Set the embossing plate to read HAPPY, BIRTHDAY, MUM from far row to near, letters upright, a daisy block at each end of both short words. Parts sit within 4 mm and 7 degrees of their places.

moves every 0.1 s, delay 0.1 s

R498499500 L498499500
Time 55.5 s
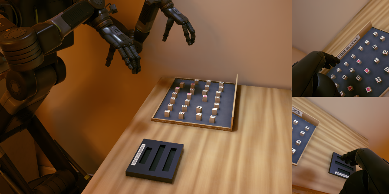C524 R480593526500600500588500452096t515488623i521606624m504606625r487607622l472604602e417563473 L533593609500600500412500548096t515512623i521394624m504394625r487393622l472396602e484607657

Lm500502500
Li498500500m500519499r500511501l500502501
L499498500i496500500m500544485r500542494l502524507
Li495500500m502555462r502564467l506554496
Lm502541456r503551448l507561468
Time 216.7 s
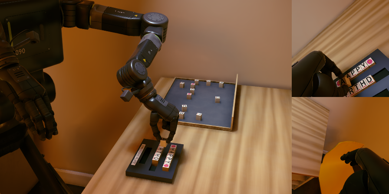C524 R437593424500600500580500441096t515488623i521606624m504606625r487607622l472604602e346562408 L513636477503600500405503530006t515469624i516442626m507455563r490457556l478458551e507570563

L478507466496498488500e484509458
L483506475496499489500e486508468
L491504488497499493500
L496501496
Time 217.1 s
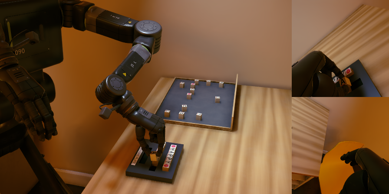C524 R436593424500600500580500441096t515488623i521606624m504606625r487607622l472604602e346562408 L505638464517598495405517528006t515469624i516442626m507455563r490457556l478458551e501573546

hold
hold
hold
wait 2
L501499502
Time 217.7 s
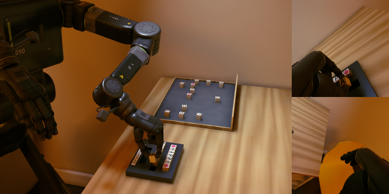C524 R437593424500600500580500441096t515488623i521606624m504606625r487607622l472604602e346562408 L505639463518598495406519527006t515469624i516442626m507455563r490457556l478458551e500574544

L501499503
Lt502485495l500500499
hold
hold
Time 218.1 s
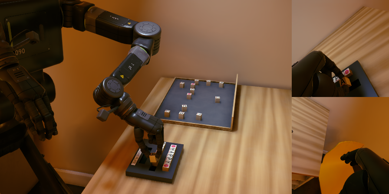C524 R437593424500600500580500441096t515488623i521606624m504606625r487607622l472604602e346562408 L505639464518598495406519527006t515469624i516442626m507455563r490457556l478458551e500574545

L500505501500498499500
L500511502499496499500
L500513502
L499509503
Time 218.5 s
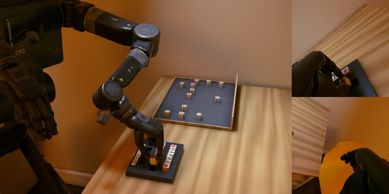C524 R437593424500600500580500441096t515488623i521606624m504606625r487607622l472604602e346562408 L505642464519598495405520524006t515469624i516442626m507455563r490457556l478458551e500576544

L498504503500500499500
L497501503500500500500
L499500502501500502500
L501501501502500506500
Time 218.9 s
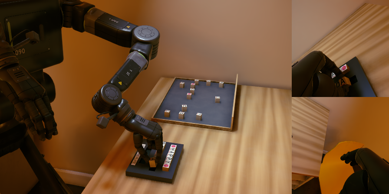C524 R437593424500600500580500441096t515488623i521606624m504606625r487607622l472604602e346562408 L505643464519598495405520523006t515469624i516442626m507455563r490457556l478458551e499578544

L503503501503500510500
L504504501503500512500
L504504501503500511500
L502503501502500508500
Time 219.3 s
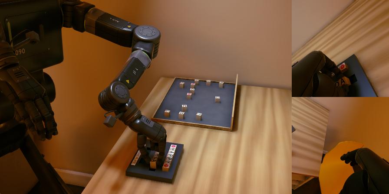C524 R437593424500600500580500441096t515488623i521606624m504606625r487607622l472604602e346562408 L506645465507600499403507524005t515469624i516441626m507455563r490457556l478458551e500578545

L501501501
L500500501500500502500
hold
hold
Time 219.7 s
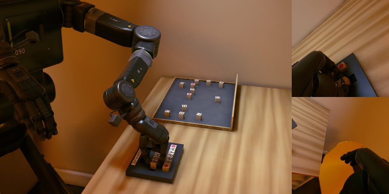C524 R437593424500600500580500441096t515488623i521606624m504606625r487607622l472604602e346562408 L506646464501600500403501524005t515469624i516441626m507455563r490457556l478458551e500578546

L500501501t502490497i502511496e500497498
Lt501496499i501504499
L499501501t500501500i500499500
Li500498500
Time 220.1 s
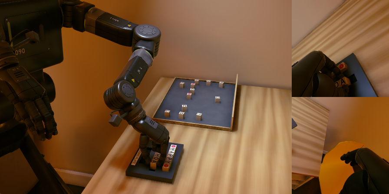C524 R436593424500600500581500441096t515488623i521606624m504606625r487607622l472604602e346562408 L506646464501600500403501524007t516470624i516442626m507455563r490457556l478458551e500577545

L498499502t500501500i500497500
L498496502t500502500i499497500
L498489502t500506500i499493500m500500502r500501501l500501501
L500483503t500509500i499487499m500501505r500500503l501503503
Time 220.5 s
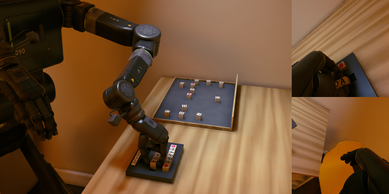C524 R437593424500600500580500441096t515488623i521606624m504606625r487607622l472604602e346562408 L506645465501600500403501524010t515472624i516438626m507455563r490457556l478458551e500577545

L504479509500501500500t500506500i500490499m500501504r500501505l500501504
L510479518t500502500i500495500m499501507r500503505l501501503
L516481530500502500500m499500506r500502506l501500505
L522484539500503500500m500500505r500500503e515487541
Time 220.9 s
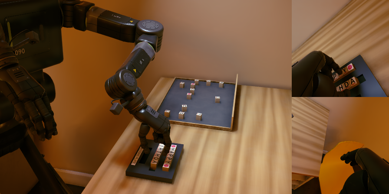C524 R436593424500600500580500441096t515488623i521606624m504606625r487607622l472604602e346562408 L508638469501600500403501525021t515478624i515427625m506457570r490459561l478461555e502573549

L526490547500504500500i500501500r500499503e515487551
L529496553500504501500m500500502r500500502l500500502e512489557
L530499556500504501500e508491561
L531499556500504501500
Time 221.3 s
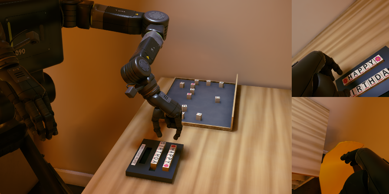C524 R437593424500600500581500441096t515488623i521606624m504606625r487607622l472604602e346562408 L518635487501600500405501530021t515478624i515428625m506457574r490459565l479461559e508569568

L531499555500504500500
L531499555500503500500
L531499556500503500500e491490555
L531499557500503500500
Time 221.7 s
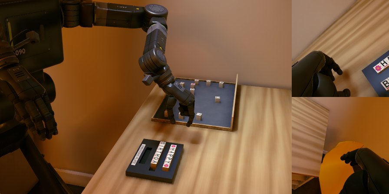C524 R437593424500600500580500441096t515488623i521606624m504606625r487607622l472604602e346562408 L530635508501600500406501534021t515478624i515428625m506457574r490459566l479461559e508567591

L530499555500504500500
L530500555500504501500
L529505552500504501500
L526510547500503500500
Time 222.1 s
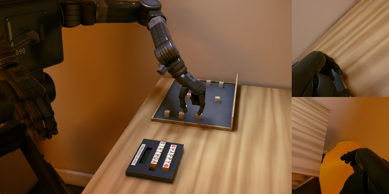C524 R437593424500600500580500441096t515488623i521606624m504606625r487607622l472604602e346562408 L542635529500600500408500539021t515478624i515428625m506457574r490459566l479461559e502563611

L521510537500503500500
L515507527
L508503515500501500500
hold
